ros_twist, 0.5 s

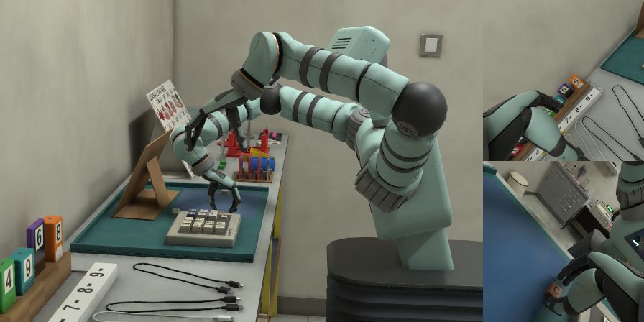R 485 -220 31, 0 -1 -100, -100 -3 0, 30, tips 12 18 104, 18 61 105, 3 60 106. L 439 350 316, 0 0 -100, -100 0 0, 81, tips 13 10 103, 18 -89 104, 3 -90 105. Base. Camera 269 1816 616, 8 -97 -22, -100 -9 3

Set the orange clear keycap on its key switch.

right_twist: {linear: {x: 0.001, y: -0.002, z: -0.013}, angular: {x: 0.00, y: 0.00, z: 0.00}}
right_gripper: {position: 0.015}
right_thumb: {thumb_x: 0.000, thumb_y: 0.002, thumb_z: 0.000}
right_index: {index_x: 0.000, index_y: -0.004, index_z: -0.001}
right_middle: {middle_x: 0.000, middle_y: -0.006, middle_z: 0.000}
left_twist: {linear: {x: 0.000, y: 0.000, z: 0.000}, angular: {x: 0.00, y: 0.00, z: 0.00}}
left_gripper: {position: 0.081}
left_thumb: {thumb_x: 0.000, thumb_y: 0.000, thumb_z: 0.000}
left_index: {index_x: 0.000, index_y: 0.000, index_z: 0.000}
left_middle: {middle_x: 0.000, middle_y: 0.000, middle_z: 0.000}
cmd_vel: {linear: {x: 0.000, y: 0.000}, angular: {z: 0.000}}
